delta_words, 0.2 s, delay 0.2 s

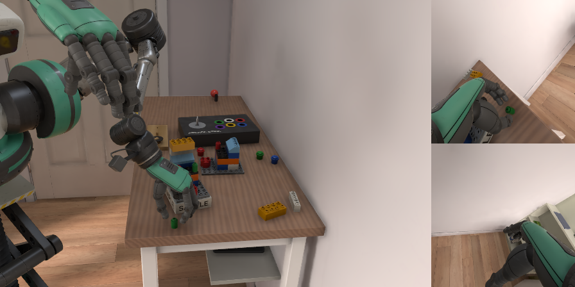R -148 152 461, 0 100 0, 85 0 -53, 96, tips 15 -12 123, 21 106 124, 4 106 125, -13 107 122, -28 104 102. L -76 503 677, 0 100 0, -99 0 17, 27, tips 15 -26 125, 24 -68 125, 6 -68 126, -10 -40 66, -22 -39 60. Base. Camera 537, 2 43 90, 100 -4 0

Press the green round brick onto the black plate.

R right 0 L down 13 close 16t500491500i500507500m500510500r500500499l500500500 B500500500
